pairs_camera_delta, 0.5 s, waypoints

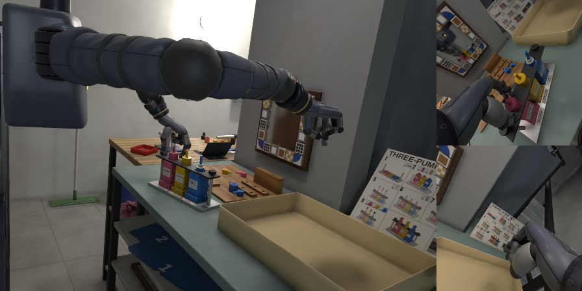R 275 -9 911, 28 88 39, 88 -40 28, 0, tips 21 44 80, 18 47 124, 6 44 75, -10 40 66, -22 39 60. L -157 27 1244, -13 97 21, -99 -10 -13, 39, tips 16 -20 125, 24 -73 126, 6 -74 125, -10 -39 64, -21 -39 58. Base. Camera 456, 12 -97 -22

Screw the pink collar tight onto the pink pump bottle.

R: position x=+1 y=+1 z=-1 rotation rx=+0.1 ry=+0.0 rz=+0.1 thumb thumb_x=+0 thumb_y=+0 thumb_z=+0 index index_x=+0 index_y=+1 index_z=+1 middle middle_x=+0 middle_y=+0 middle_z=+0 ring ring_x=+0 ring_y=+0 ring_z=+0 little little_x=+0 little_y=-1 little_z=+0 | L: position x=+1 y=+0 z=-1 rotation rx=+2.0 ry=-12.0 rz=-3.0 thumb thumb_x=+0 thumb_y=+0 thumb_z=+0 index index_x=+0 index_y=+0 index_z=+0 middle middle_x=+0 middle_y=+0 middle_z=+0 ring ring_x=+0 ring_y=-1 ring_z=+2 little little_x=+0 little_y=+0 little_z=+1 | base forward=+0 left=+0 turn_left=+0.0
